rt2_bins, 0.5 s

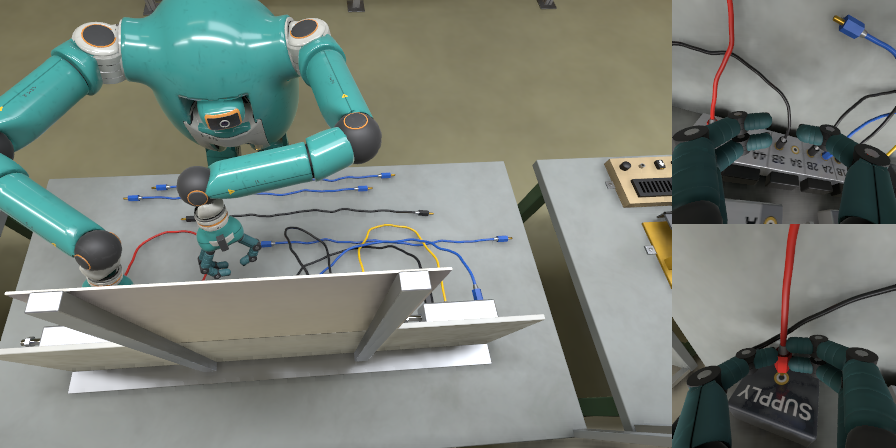R 607 -224 63, 27 -26 -93, -9 95 -30, 8, tips 0 -14 130, 12 10 130, -12 12 132. L 530 47 118, 32 11 -94, -34 94 -1, 23, tips 0 21 129, 12 -20 130, -12 -19 130. Base. Camera 827 222 931, -43 6 -90, 7 100 3

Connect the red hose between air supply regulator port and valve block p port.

0 142 127 125 128 128 128 255 128 133 124 128 124 126 128 125 125 128 128 128 128 128 128 207 128 128 128 128 128 128 128 128 128 128 128 128
